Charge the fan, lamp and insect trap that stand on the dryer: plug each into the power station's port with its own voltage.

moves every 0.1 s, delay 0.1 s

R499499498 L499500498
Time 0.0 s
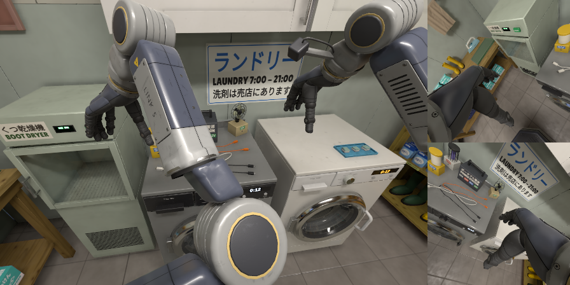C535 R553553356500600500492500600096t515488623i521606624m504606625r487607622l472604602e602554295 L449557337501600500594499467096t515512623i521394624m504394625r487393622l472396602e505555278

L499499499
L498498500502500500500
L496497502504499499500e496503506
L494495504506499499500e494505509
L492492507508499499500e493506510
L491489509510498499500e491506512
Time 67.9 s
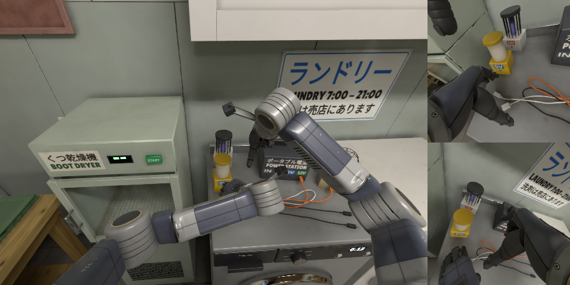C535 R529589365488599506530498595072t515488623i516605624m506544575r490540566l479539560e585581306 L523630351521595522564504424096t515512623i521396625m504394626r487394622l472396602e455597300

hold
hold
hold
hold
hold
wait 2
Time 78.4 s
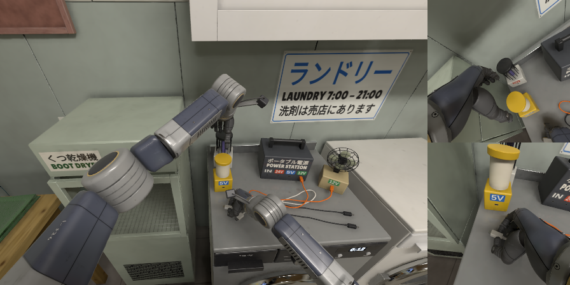C535 R513648357454588512526500597002t518534607i518557608m507544564r490542557l478541552e579627269 L509591387500600502508502400088t515505624i521402625m504402626r487401622l472402606e455563308

R497495505500519501500r500501499l500501499e487501510 L499506499
R497499505500519500500e488500512 L499505499
R497500505500519500500t501509495e486499513 L499505499
R497501504500519500500e485499514 L499506498
R498501504500519500500e485498515 L499505498
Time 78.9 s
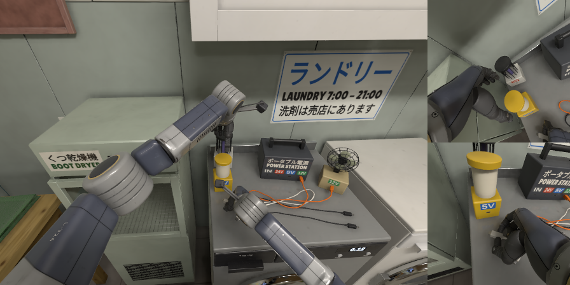C535 R512647360459588526555501583002t517534607i519557609m507545563r490543556l478542551e572628275 L509594387500600502508502400088t515505624i521402625m504401626r487401622l472402606e454565308

R497501503500519500500e485496516 L499505499
R497500503500519500500 L499505499
R497500502500519500500 L499505498
R497500501499519500500 L499505498
R497499500499519499500 L499505498
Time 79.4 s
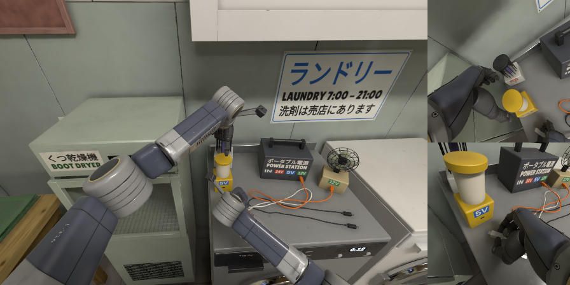C535 R511648363471588538581501559002t517534607i519557609m507545563r490543556l478542551e563625283 L509597387500600502508502400088t515505624i521402625m504401626r487401622l472402606e454566308

R497499499499519499500 L499505498
R497498498498519499500 L499505499
R497497497498519498500 L500506499
R496497497498518498500e478487518 L500507498
R496498499498516499500 L500508498e499502500
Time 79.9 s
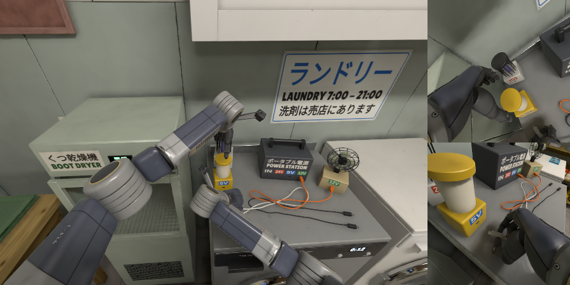C535 R510647363488589543596501526002t517534607i519557609m507545563r490543556l478542551e551620291 L509601387500600502508502400088t515505624i521402625m504401626r487401622l472402606e453569308

R497500505498511499500 L499511499e498502500
R498502509498506499500 L500514499
R499502508499503500500 L500515498
R499500505 L500513498
L499508498
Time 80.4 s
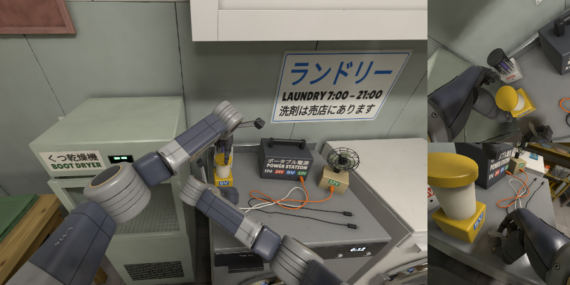C535 R510648366495591542599500511002t517534607i519557609m507545563r490543556l478542551e545616295 L509608387500600502508502400088t515505624i521402625m504401626r487401622l472402606e452572308

hold
hold
L500499499
hold
hold
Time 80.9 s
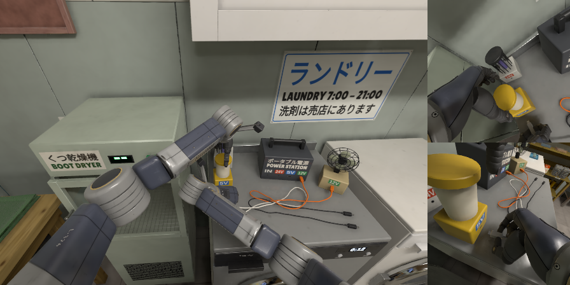C535 R509648366495591542599500511002t517534607i519557609m507545563r490543556l478542551e545616296 L509609387500600502508502400088t515505624i521402625m504401626r487401622l472402606e452572308

hold
hold
hold
L500499498
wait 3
R501499502502502498500 L500507499t500495500i500505500m500504500r500504500l500505502
R501498505503504497500 L500515499500499500500
R500498506503505497500 L499523498i500504500m500504500l500505502
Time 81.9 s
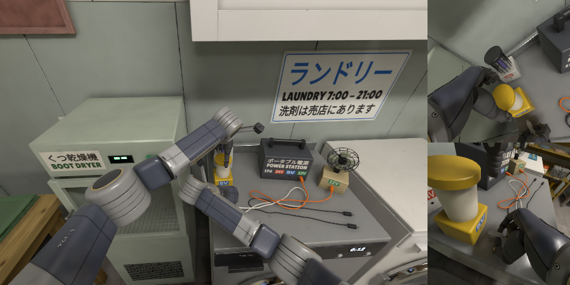C535 R510647368499590544600497508002t517534607i519557609m507545563r490543556l478542551e544615296 L509614387500600502509502400080t515500625i521407626m504405626r487405622l473409608e453574307

R500497506503505497500 L499526498t500496500i500504500m500504500r500504500l500506501
R500498503 L499524499t500496500i500504500m500504500r500504500
L500518499t500496500i500504500m500505500r500504500l500503500
R501499499501500500500 L500510498t500496500i500504500m500505500r500504500l499499499
Lt500496500i500504500m500505500r500504500l499497498
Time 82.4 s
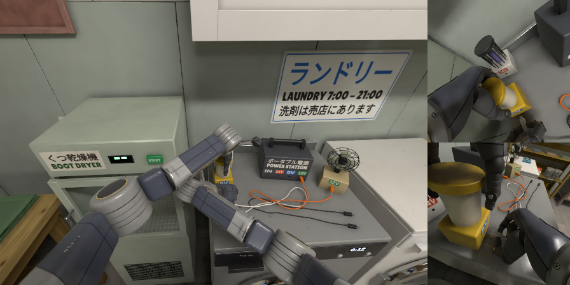C535 R510647369503589546600495504002t517534607i519557609m507545563r490543556l478542551e542613297 L509624387500600502509502400069t515495625i521412625m504411626r487410622l473418611e452579306

R500499499 Lt500496500i500504500m500505500r500504500l499496498
Lt500496500i500504500m500505500r500504500l499492498
Lt500496500i500505500m500505500r500505500
Lt500496500i500505500m500505500r500504500
Lt500496500i500505500m500505500r500505500
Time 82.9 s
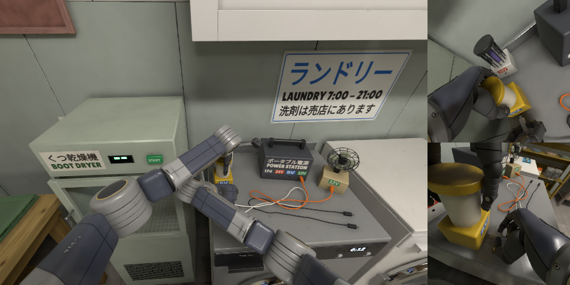C535 R510647370503588547600495504002t517534607i519557609m507545563r490543556l478542551e542613297 L509624387500600502509502400056t515490625i521419625m504419626r487416622l472410609e452579306

Lt500496500i500505500m500506500r500505500
Lt500501500i500505500m500502500r500505500
L500500498t501500500i500501500r500507500
L500504498t501487499i500506499m500504499
L499508498t502472495i500512498m500507498l500501500
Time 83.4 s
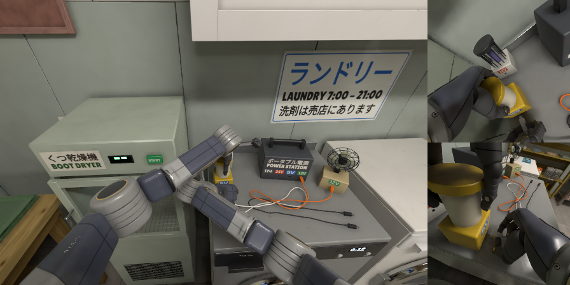C535 R510647370503588547600495504002t517534607i519557609m507545563r490543556l478542551e542613297 L509624387500600502509502400051t515488624i521423625m504421626r487425622l472410609e452580306

L498510498499499501500t502464491i500517496m500510497
L497513498498499501500l500501500
L497517497t502466491i499519496m501513497r500503500l500502501
L497520497m501513498
L497520497497499501500t503467491
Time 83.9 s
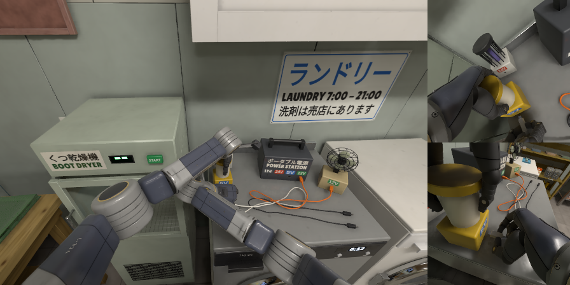C535 R510647370503588547600495504002t517534607i519557609m507545563r490543556l478542551e542613299 L509625388500600502509502400047t515484624i521423625m504421625r487428622l472412610e453581307

Ll500499500
Lr500505499
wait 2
Lr501502499
R500500501
R501501502
Lr500504499
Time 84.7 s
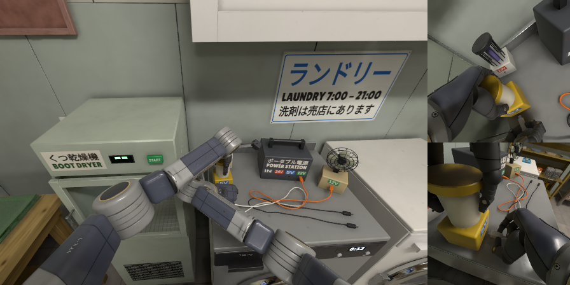C535 R510647371503588547600495504002t517534607i519557609m507545563r490543556l478542551e541613299 L509625388500600501509501400047t515484624i521423625m504421625r487429622l472412610e453580307

hold
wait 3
R499500504500499500500
R498500506500497500500
R498500506
R500501505
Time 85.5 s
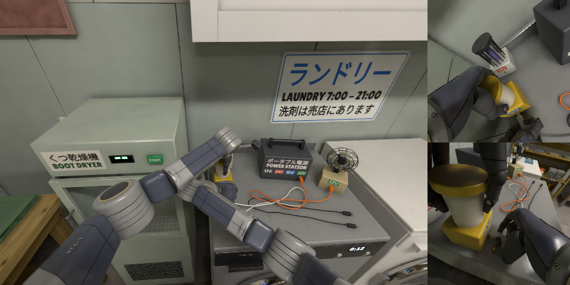C535 R510647373501588547600495507002t517534607i519557609m507545563r490543556l478542551e541613299 L509625388500600501509501400047t515484624i521423625m504421625r487429621l472412610e453580307

R499500504
R499500504 L498519495
R498500505t502510495i502489493 L498518494
R498499505500501501500t502512494i502487492 L499518494497500500500
R498499505t502514493i503485491 L500518493
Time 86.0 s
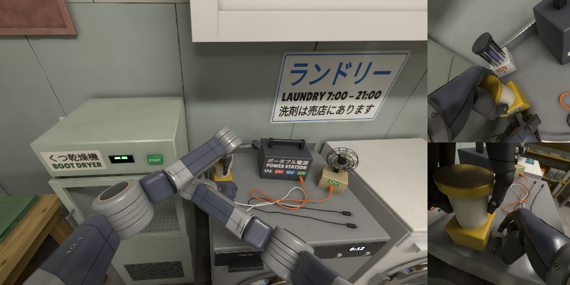C535 R510647374502588547600495506002t517534606i520557609m507545563r490543556l478542551e540612300 L509625388500600501509501400047t515484624i521422625m504420625r487429621l472412610e453581307

R498499505501500500500t503516492i502484490 L500518492
Rt503517491i500482488
Rt504519489i503480486
hold
hold
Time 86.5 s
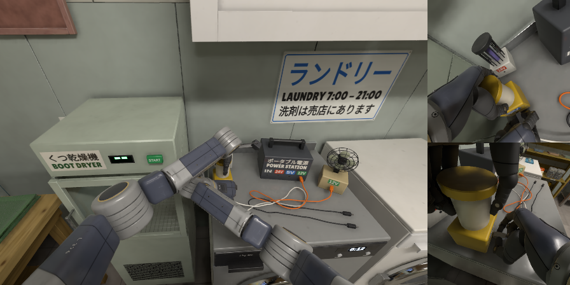C535 R509647375502588547600495505001t515535606i519558610m507545563r490543556l478542551e540611300 L509625387500600501509501400047t515483623i521422625m504420625r487429621l472412610e453581307

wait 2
R497500503500501501500
R497500504500503501500
R496499505501503501500
R496499506501503500500 L500518493
hold
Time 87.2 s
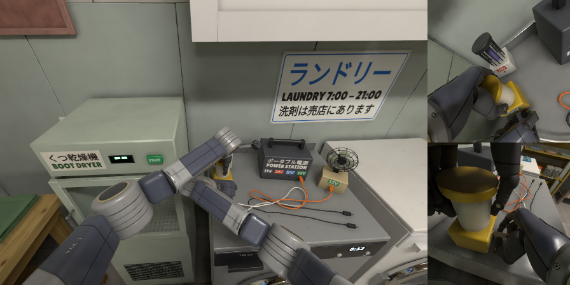C535 R509647376503588548600496501001t514535606i519558610m507545563r490543556l478542551e537610301 L509625387500600501509501400047t515483623i521422625m504420625r487429621l472412610e453581307

hold
hold
R497499504500501501500
R496499505500502502500
R496499506501502502500 L501518492
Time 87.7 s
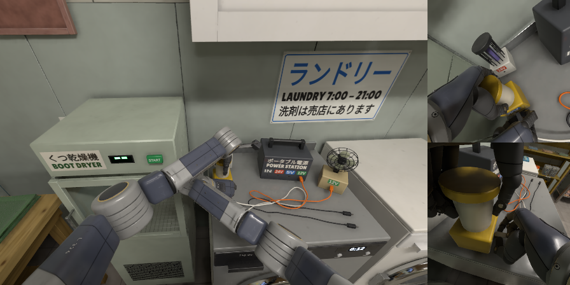C535 R509647376504588547600496498001t514536605i519558610m507545563r490543556l478542551e536609301 L509625387500600501509501400047t515483623i521422625m504420625r487429621l472412610e453581307

R496499505501501501500
hold
R497498504
hold
hold
R498499502500500500500t503509496i502488494 L499514496t501483497i500510499m500507499r501502500e500500500
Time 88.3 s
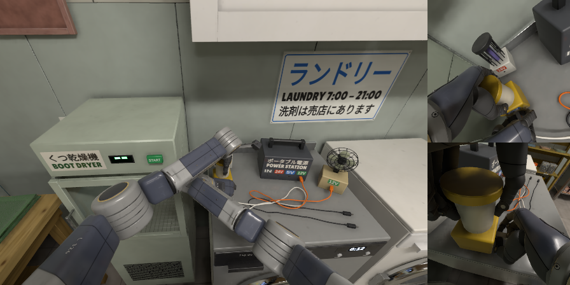C535 R509647377504588547600497496001t514536605i519558610m507545563r490543556l478542551e535608301 L509625387500600501509502400047t515483623i521422625m504420625r487429622l472412610e453581307

R500500500t501500500i500499500 L498509499499499500500t499500500i500501500m500501500r500501500l500499500e500499501
Rt500498500i500501500 L498506499t500501500i500499500m500499500r500499500
R500500500t499497501i499503500 L499502498500500500500t500502500i500497500m500497500r500497500l500497499
Rt499496501i499504500 L500497498t500502500i500496500m500496500r500495500l500496499
Rt500492500i499510498m500499503r500499502l500499501 L500494497t500509500i500492500m500492500r500490500l500493497
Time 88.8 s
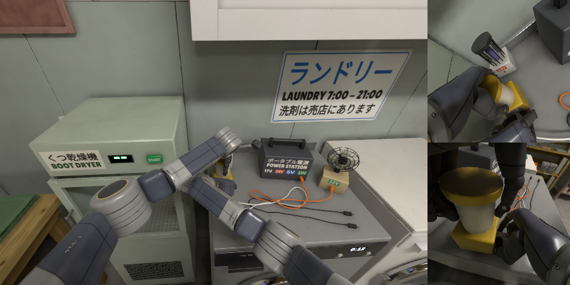C535 R509647376504588547600498496005t514532606i519561610m507545563r490543556l478542551e536608300 L509625387500600501509501400054t515487624i521418625m504417625r487426622l472409609e452579306

Rt502494501i499507498m500499506r500497503l501498505 L501494497501500500500t500516500i499484500m500487500r500484501l501492496
Rt503497500r500498506l500499504 L500497498t501513501i499485500m500491500r500484500
Ri499500499m500500506r500499504l501498504 Li500494500r500488499l500494497
Rm500500506r500500503l501499504 Lt500501500i500501500l499495498
Ri500499500r500500502l501499504 Ll499497499
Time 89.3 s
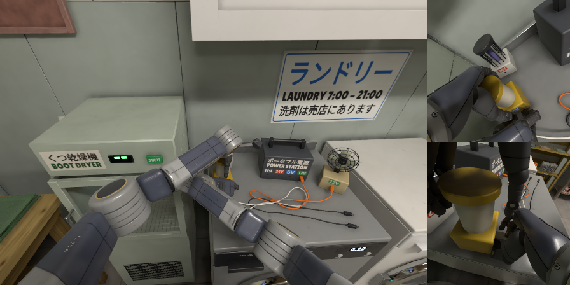C535 R509647376504588547600497496013t517527606i517567608m507543571r490540562l479539556e536608300 L509624386500600502509502400082t515501624i521404625m504406625r487406621l473404607e452579307

Rr500500502 Lr501499500l499500500
Rm499500503r500500502 Li500501500
Rr500500502
Rm499501503r500500502l500500501
hold
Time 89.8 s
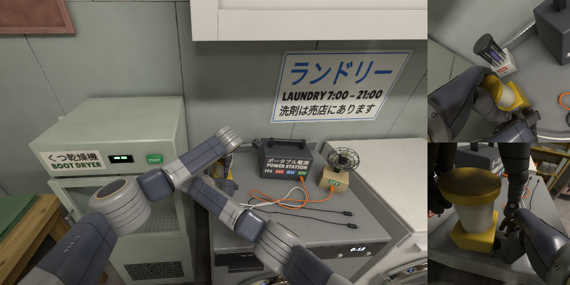C535 R509647376504588547600497496013t517527606i517567608m506543574r490540565l479539559e536608301 L509624386500600502509502400080t515501624i521406625m504406625r488405621l472404607e452579307

Rm500501502 L500500499
hold
hold
R500498498 L500494499
R500495497 L500487500
R501492497 L500480500
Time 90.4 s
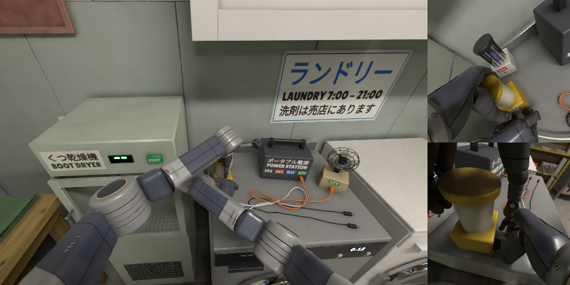C535 R509646376504588547600497496013t517527606i517567608m506544575r490540566l479539560e536608300 L509622387500600502509502400080t515501624i521406625m504406625r488405621l472404607e452578307

R501490496m500500499 L500475500
R500490495 L500472500
R500490495501499500500 L500472500
R503488494503496502500 L500473499501501500500
R507487492505493503500 L500475498
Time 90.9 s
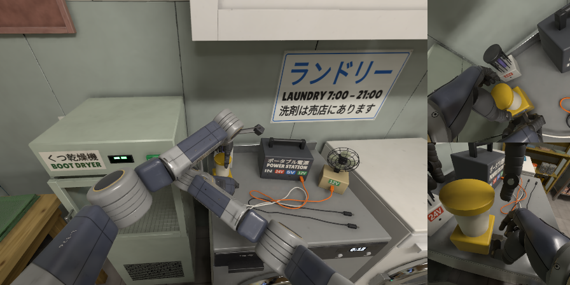C535 R509641374503588548600498497013t517527606i517567608m506544575r490540566l479539560e539610300 L509609387500600502509502400080t515501624i521406625m504406625r488405621l472404607e453571308

R510494496506489505500 L500481497502500501500
R513502500507487506500e533517487 L501486497504500501500
R521504494505487503500 L500488497506501502500
R528502486502488499500 L499488497508502503500e491497501
R530499483498494495500 L499489496508502502500e490498501
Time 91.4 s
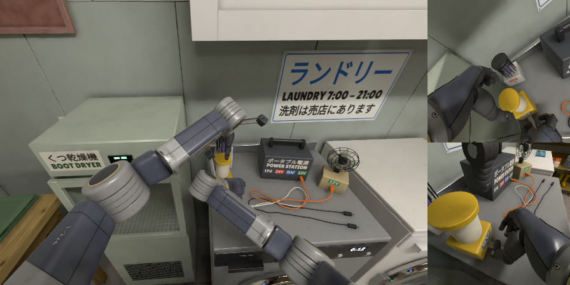C535 R517640371486582555598504519013t517527606i517567608m506544575r490540566l479539560e557620291 L509600387497600509507509401080t515501624i521406625m504406625r488405621l472404607e450569308

R527496483494500493500 L500490496507501501500e492499500
R518495488493502494500 L499494497505500501500
R509496493495503497500 L499498498
R503497496
R500498498499501499500
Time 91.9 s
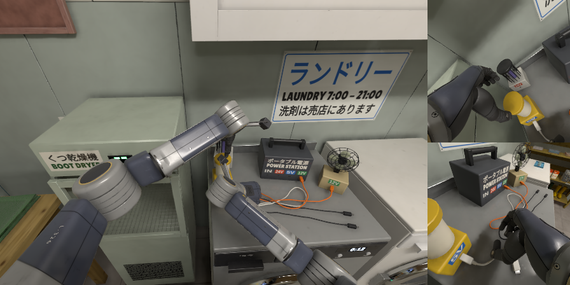C535 R527639365492588548598498519013t517527606i517567608m506544575r490540566l479539560e561621289 L509597386495598518506519402080t515501624i521406625m504406625r488405621l472404607e448569308

hold
hold
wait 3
R500499498
hold
hold
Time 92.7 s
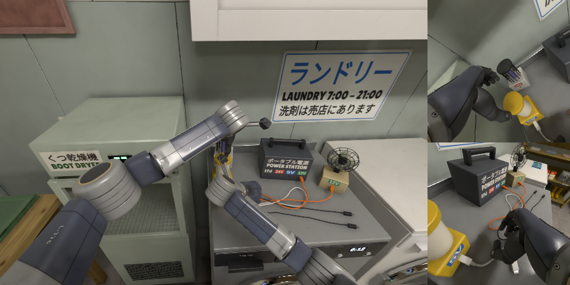C535 R528638365493588547598498519013t517527606i517567608m506544575r490540566l479539560e561621289 L509597386495598518506518402080t515501624i521406625m504406625r488405621l472404607e448569308

hold
B501497498
B504487491
B509472481
B513459471
